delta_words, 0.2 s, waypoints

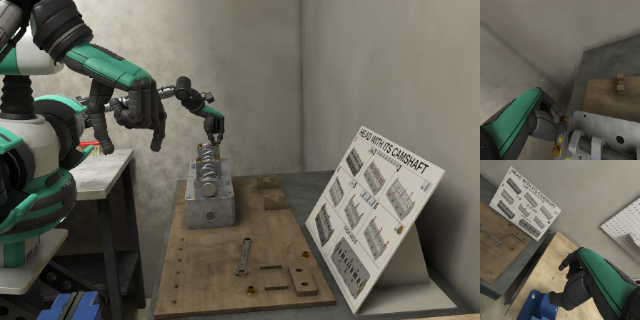R -151 127 590, 0 100 0, 100 0 7, 30, tips 15 16 125, 15 78 126, 6 44 74, -10 40 66, -22 39 59. L -98 330 1504, 2 100 4, -70 4 -72, 0, tips 17 -36 124, 16 -59 126, 6 -44 70, -9 -40 62, -21 -39 56. Base. Camera 1341, -1 26 97, 100 5 0

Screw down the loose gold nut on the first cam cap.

R right 1 up 1 open 1t500500500m500500500r500500500l500500500 L up 1 cw 28t499490496i502513496m500500497r499500497l500500498 B500500500
